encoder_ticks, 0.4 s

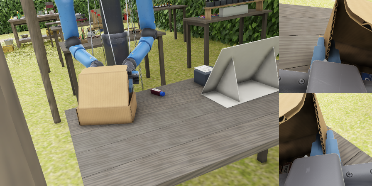R joints -39 -9 89 -84 -44 97, 518 -56 128, 98 -9 -20, -10 -99 -6, 6. L joints -19 -17 95 -89 -22 97, 521 153 129, 98 6 -20, 8 -100 6, 7. Torso joints 768. Base. Camera 1539 328 536, -91 -11 -39, -8 99 -11
1602,1943,3056,1089,1552,3147,6,1830,1859,3127,1037,1792,3150,7,768,0,0,2048

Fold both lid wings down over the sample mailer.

1595,1947,3014,998,1541,3246,20,1827,1862,3085,846,1780,3343,0,768,0,0,2048
